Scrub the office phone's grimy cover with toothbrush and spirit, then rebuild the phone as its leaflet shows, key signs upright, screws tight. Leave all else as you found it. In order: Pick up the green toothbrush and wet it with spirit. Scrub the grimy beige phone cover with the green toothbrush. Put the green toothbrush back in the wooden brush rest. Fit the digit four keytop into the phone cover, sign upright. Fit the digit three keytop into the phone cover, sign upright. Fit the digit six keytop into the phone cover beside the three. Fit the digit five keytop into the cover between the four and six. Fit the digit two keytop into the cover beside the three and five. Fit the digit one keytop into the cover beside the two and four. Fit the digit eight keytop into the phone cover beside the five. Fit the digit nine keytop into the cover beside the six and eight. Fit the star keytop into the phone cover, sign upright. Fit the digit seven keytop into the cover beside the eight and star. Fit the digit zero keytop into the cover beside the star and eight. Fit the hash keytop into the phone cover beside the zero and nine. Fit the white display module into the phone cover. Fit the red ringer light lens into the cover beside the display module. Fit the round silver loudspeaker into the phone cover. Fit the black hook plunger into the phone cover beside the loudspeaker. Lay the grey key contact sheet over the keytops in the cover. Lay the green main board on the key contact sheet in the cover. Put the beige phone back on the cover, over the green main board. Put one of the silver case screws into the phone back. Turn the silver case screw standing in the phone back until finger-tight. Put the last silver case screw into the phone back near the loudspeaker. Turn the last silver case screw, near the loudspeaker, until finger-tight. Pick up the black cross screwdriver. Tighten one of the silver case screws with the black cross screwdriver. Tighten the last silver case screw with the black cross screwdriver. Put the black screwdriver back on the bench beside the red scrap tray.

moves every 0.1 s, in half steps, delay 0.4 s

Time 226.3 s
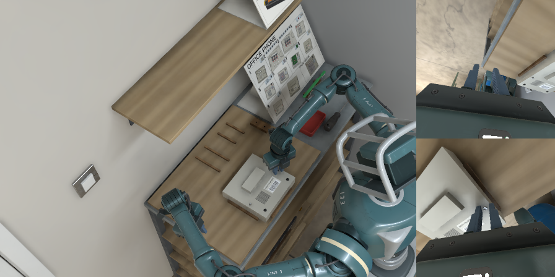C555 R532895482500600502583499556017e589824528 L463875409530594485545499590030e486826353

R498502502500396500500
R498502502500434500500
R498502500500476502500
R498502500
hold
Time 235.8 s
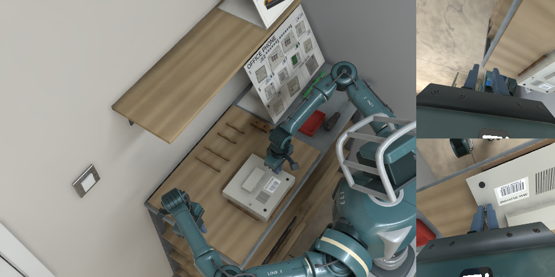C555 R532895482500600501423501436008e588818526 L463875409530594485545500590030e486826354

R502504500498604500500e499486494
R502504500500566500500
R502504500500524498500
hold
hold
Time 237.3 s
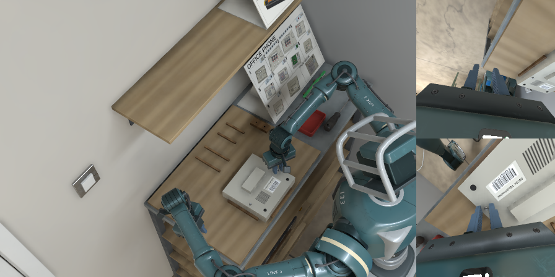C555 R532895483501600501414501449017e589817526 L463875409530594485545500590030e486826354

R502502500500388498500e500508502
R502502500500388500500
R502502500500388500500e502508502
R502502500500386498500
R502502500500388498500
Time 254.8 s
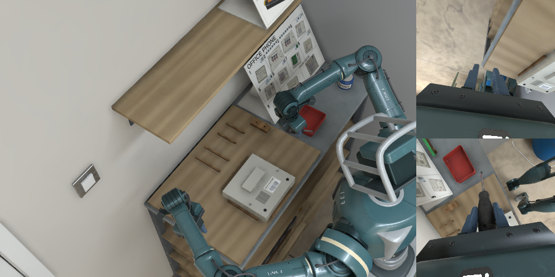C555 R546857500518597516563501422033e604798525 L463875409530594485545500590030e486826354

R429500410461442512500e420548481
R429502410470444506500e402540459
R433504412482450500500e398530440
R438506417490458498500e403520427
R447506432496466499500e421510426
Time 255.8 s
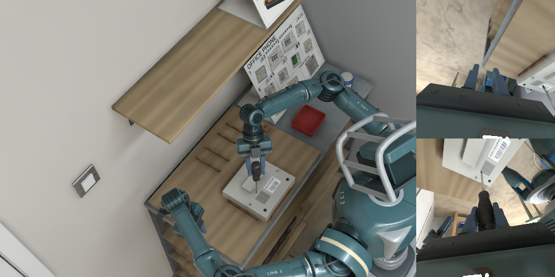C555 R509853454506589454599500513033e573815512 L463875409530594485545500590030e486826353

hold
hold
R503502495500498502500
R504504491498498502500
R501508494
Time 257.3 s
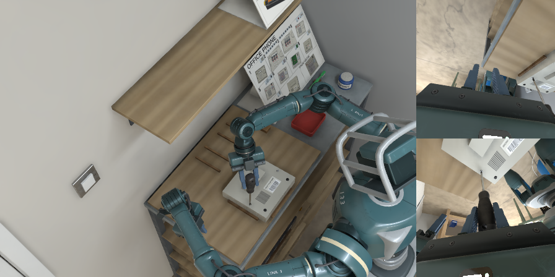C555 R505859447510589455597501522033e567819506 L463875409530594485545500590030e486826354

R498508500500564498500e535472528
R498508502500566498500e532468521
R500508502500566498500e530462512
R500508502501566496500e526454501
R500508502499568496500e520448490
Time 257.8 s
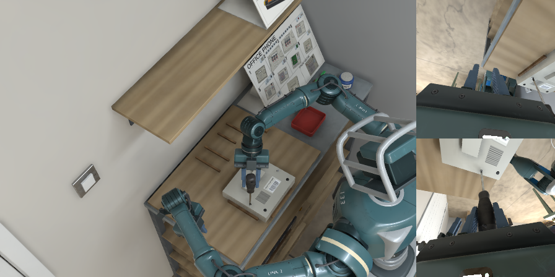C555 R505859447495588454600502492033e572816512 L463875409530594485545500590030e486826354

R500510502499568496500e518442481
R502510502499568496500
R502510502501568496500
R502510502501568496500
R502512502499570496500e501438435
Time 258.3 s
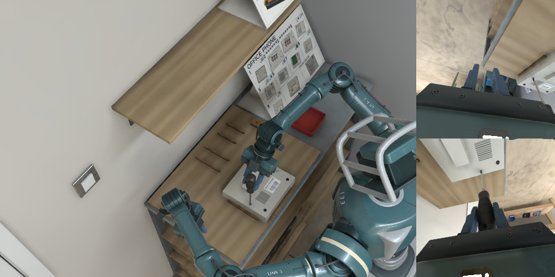C555 R504859447467588466574503433033e580805514 L463875409530594485545500590030e486826353

R501512504499570496500
R501512504499570496500
R501512504501568496500
R501512504500546498500
hold
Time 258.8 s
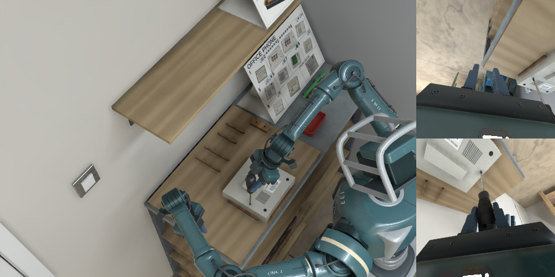C555 R504858447453588490525503403033e583789503 L463875409530594485545500590030e486826354

hold
hold
R501512504501496496500
R501510504501486496500e500508512
R502506502500488498500
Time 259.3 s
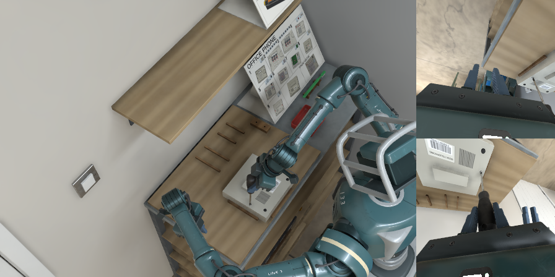C555 R504858447452588506492502400033e582781491 L463875409530594485545500590030e486826353

R502500502
R500492500
R502482502503498496500
R507476508502488498500
R513476515500472500500
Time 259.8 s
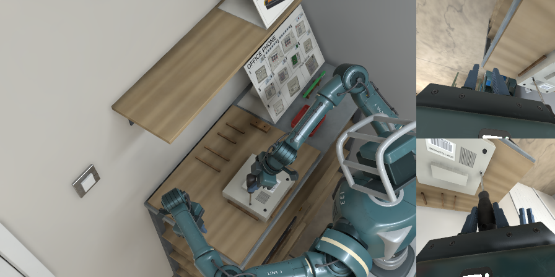C555 R504858448452588502498501400033e583782493 L463875409530594485545500590030e486826354

R524482530498448500500
R535488540498428500500
R539490547500416502500e534598620
R543494550500412502500
R544498554500410500500
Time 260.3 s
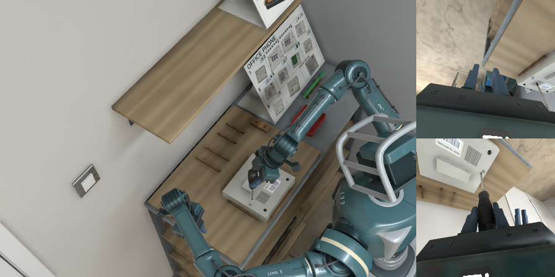C555 R507853450454589496514503401033e586783498 L463875409530594485545499590030e486826353

R544498552500406500500
R544500552500404500500e506560528
R546504555502404500500e497544514
R546506555502406500500e489534506
R544508552500410498500e482526498
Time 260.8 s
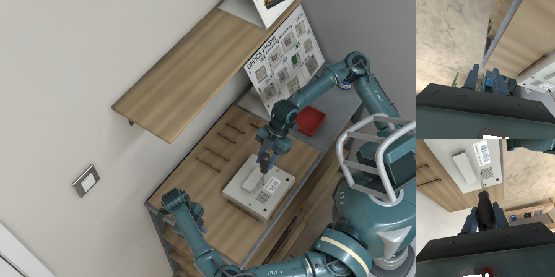C555 R517852463469589466576502435033e595807526 L463875409530594485545500590030e486826353

R535510540500430498500e482520496
R522510523500454500500e485510495
R510508510502476500500
R504504503
hold
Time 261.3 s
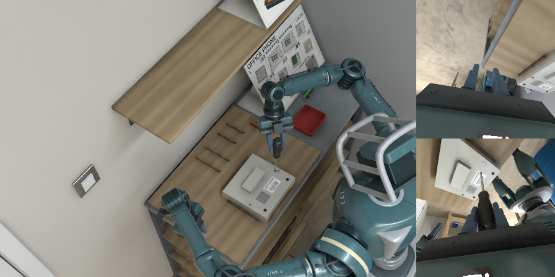C555 R531854479510588454597501524033e595819530 L463875409530594485545500590030e486826353

hold
R500508502500500498500
R500516502502500498500
R498516502
R498510500
R500508500
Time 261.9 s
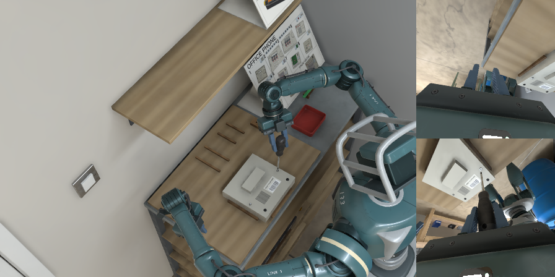C555 R533855481517589457592501539033e593821530 L463875409530594485545500590030e486826353

R500508500
R500508500
R500508500500504500500
R500510500500526500500
R498510500500550500500
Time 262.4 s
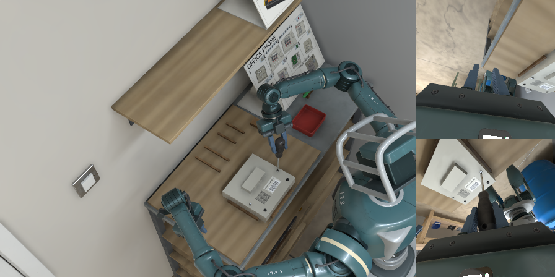C555 R533858481518589458592500539033e593822530 L463875409530594485545500590030e486826354

R498510500500562500500e547494520
R498510500500564500500e549490518
R498510500500564500500e548492516
R498510500500562498500e544492513
R498510500500562498500e539486508
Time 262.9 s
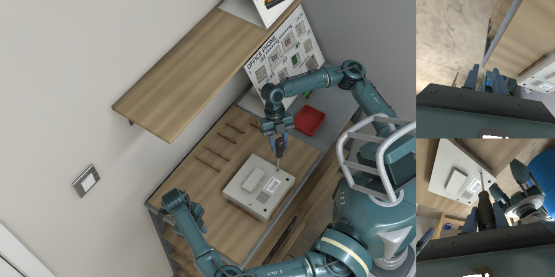C555 R533859481509589455598500520033e597822532 L463875409530594485545500590030e486826354

R500510500500564498500
R500510500498564498500
R500510502498562498500
R500510500498564498500
R500510500499564496500e511472494
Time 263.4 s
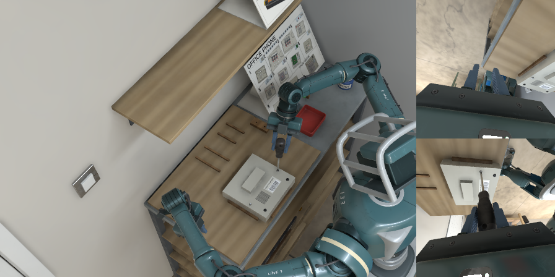C555 R532859481482589458592501462033e610819536 L463875409530594485545500590030e486826354

R500510500499562496500e502464488
R502510500499562496500e495462485
R502510500499564496500
R502510500497562495500
R502510500497540495500
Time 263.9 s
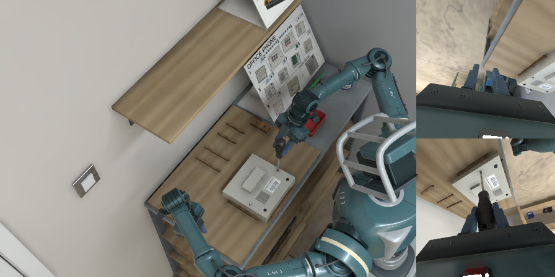C555 R532859482460589476554502416033e617813536 L463875409530594485545500590030e486826354

hold
hold
hold
R504510501497528495500
R504510501497552495500
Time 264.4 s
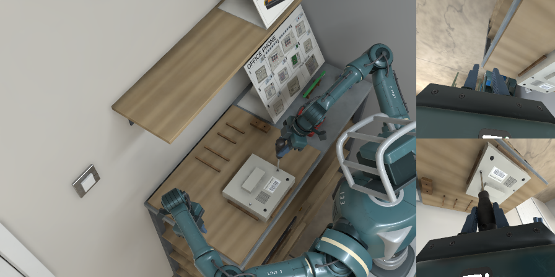C555 R531859482453588498509502400033e614804531 L463875409530594485545500590030e486826354

R504512501497562495500e463462470
R504512501497562495500e460462465
R504512503497562495500e458468465
R504512503497564495500
R504512503497564495500
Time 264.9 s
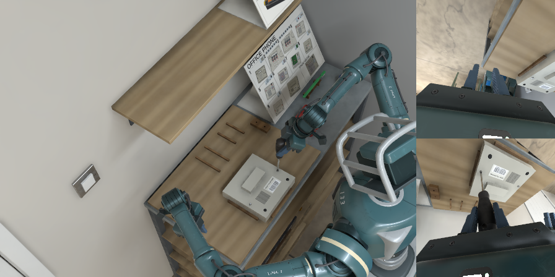C555 R531858482453588507489502401033e612801529 L463875409530594485545500590030e486826354

R504512503496564497500
R505512505498564498500
R505512503498566498500e458482458
R503512505498566498500e460486459
R503512505498562498500e463492464
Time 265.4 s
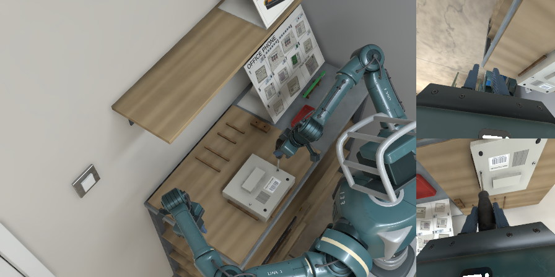C555 R531858482463588529439501421033e601792520 L463875409530594485545500590030e486826354

R504512503498542498500
R504512503
hold
hold
R504512503498496498500
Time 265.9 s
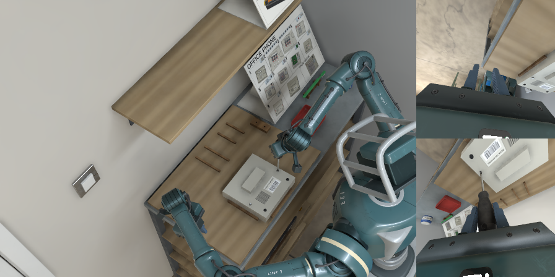C555 R532858482482588544407500462033e592788510 L463875409530594485545500590030e486826353

R504512503498486498500
R504506503498488498500
R502500502
R502492500
R502482500
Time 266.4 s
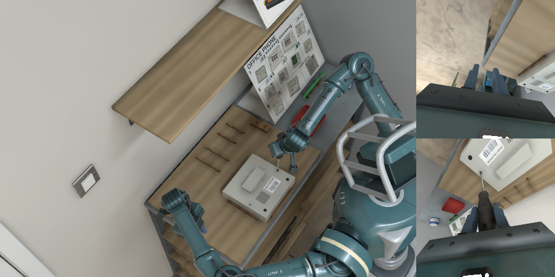C555 R532858482484588544406500466033e591788509 L463875409530594485545499590030e486826354

R502470500
R500468502500498500500
R501480504495496497500
R507494508489494494500
R513508515480486490500
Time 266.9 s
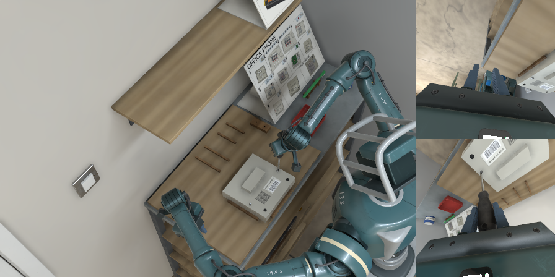C555 R532857483482589543408501461033e593788511 L463875409530594485545500590030e486826354

R520518523469478483500
R526534532458472475500e539558565
R531548537454466468500e534570562
R535562540451462461500e518580553
R536570542452458455500
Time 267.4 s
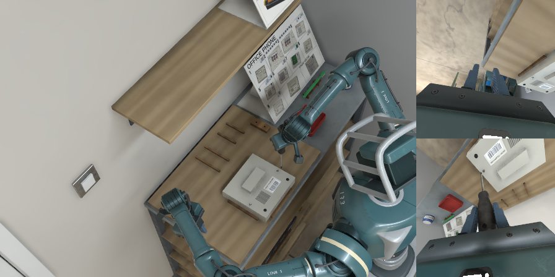C555 R534853484484593534411501455033e598789516 L463875409530594485545499590030e486826353

R536576544457458450500
R536578544462458447500
R536578542466458446500
R536578542469458444500e427558477
R533576538477458446500e420550463
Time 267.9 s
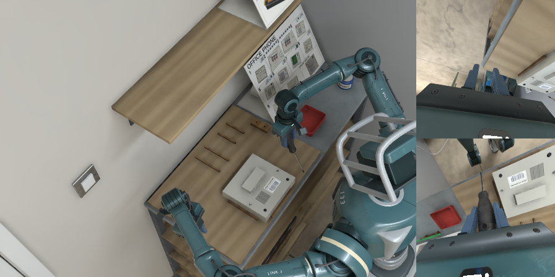C555 R543867495513598489431501428033e604809531 L463875409530594485545500590030e486826353

R526572532484460452500e418546452
R520562523492466461500e423532447
R511548515496472473500e437518448
R504532509499480485500e460514465
R501520504501488494500e479510481
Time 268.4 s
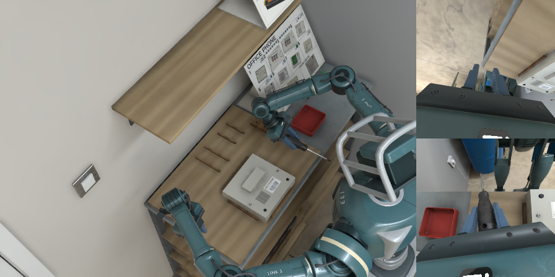C555 R553888506567570476465501406033e587827528 L463875409530594485545500590030e486826353

R500516500
R500514500
R500508500
R500506500
hold
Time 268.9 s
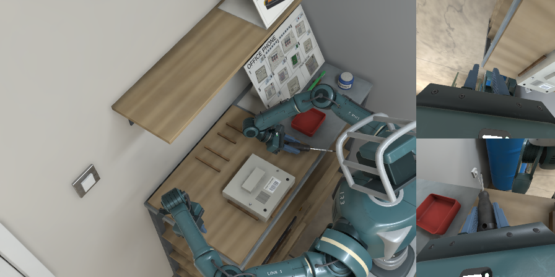C555 R555900510585552489487501401033e574834517 L463875409530594485545500590030e486826354

R500504500500500502515
hold
hold
hold
R500500500500500502500
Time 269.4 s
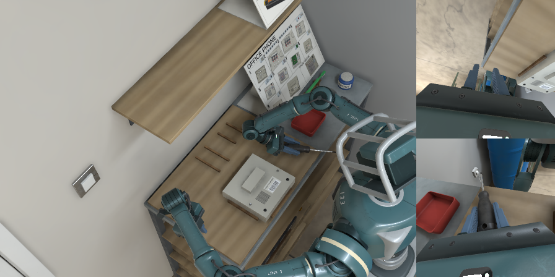C555 R555902510585551490487502401033e573835517 L463875409530594485545500590030e486826353

R504498499501500513500
R508494500503500527500
R513492499506500548500
R515494497507500565500
R515496497508500571500e627454567
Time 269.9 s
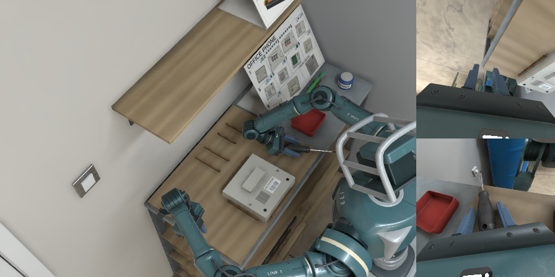C555 R556903510585552490487501401048e573835517 L463875409530594485545500590030e486826353

R515500497507500573500
R515502497507500575500
R514500493508498571500
R512498492505498554500e608516519
R507500495503500535500e579530512
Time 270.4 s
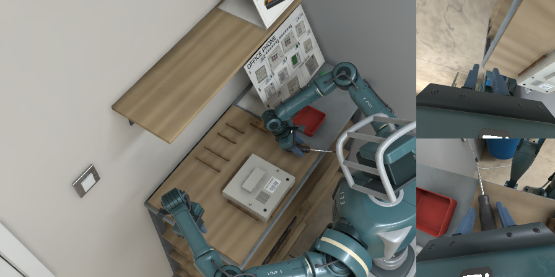C555 R559902510551586495487502401048e596821531 L463875409530594485545499590030e486826354

R502500498500500518500
hold
hold
hold
R501510504500500498500
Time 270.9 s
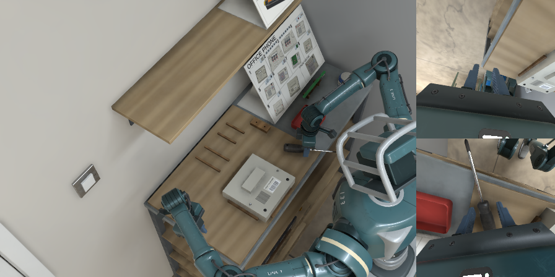C555 R562902509499600502487502401048e628822539 L463875409530594485545499590030e486826353

R500516508
R499510506500500498500
R500502502500500498460
R500500500500500500460
R500500500500500500460
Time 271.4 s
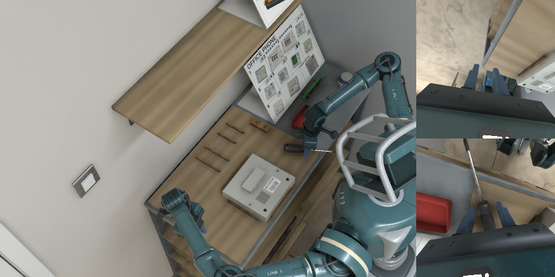C555 R562903509494600502487501401048e629823539 L463875409530594485545500590030e486826353

R500500500500500500467
hold
hold
R500498500
R500482500
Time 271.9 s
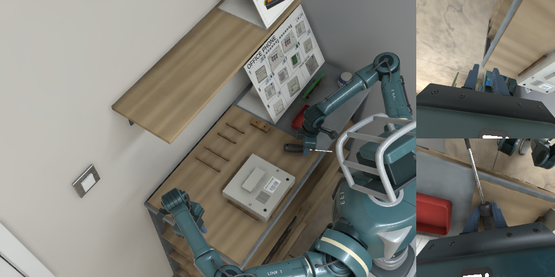C555 R562904510495600502487501401027e629824539 L463875409530594485545500590030e486826353

R502466500500498500500
R510464510500492500500
R521472525500484500500
R541486547500466500500
R559496568502450498500
R573500583502442498500
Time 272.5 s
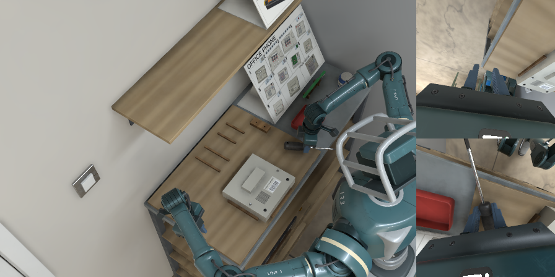C555 R562899510495600502489501401026e630823539 L463875409530594485545500590030e486826354

R576498587502438498500
R577500590502436500500
R577500590502436500500
R576500585502440498500
R566504575502446498500
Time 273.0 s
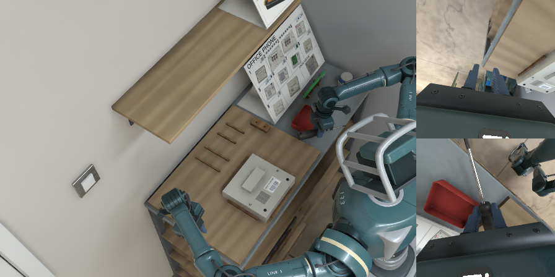C555 R578896527496600500529501404026e651828537 L463875409530594485545499590030e486826354

R546518555502462500500
R526534532502478500500
R511536515500490498500
R503530505
R498524500
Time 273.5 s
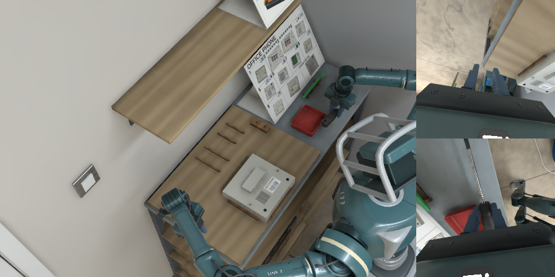C555 R598897549496600497574501433026e671838528 L463875409530594485545499590030e486826353

R500520498
R500516500
R500512500
R500508500
R500504500
